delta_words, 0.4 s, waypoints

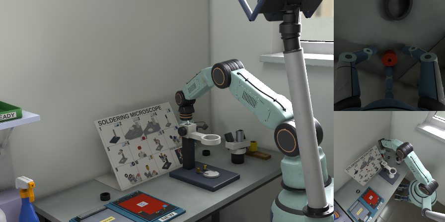R 69 656 1886, 0 100 0, -72 0 -70, 65, tips 0 -41 146, 35 20 147, -35 20 146. Base. Camera 673, -1 24 97, 100 4 0

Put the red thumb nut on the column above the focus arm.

R right 0 close 14t500509500i494496500m506497500 B500500500
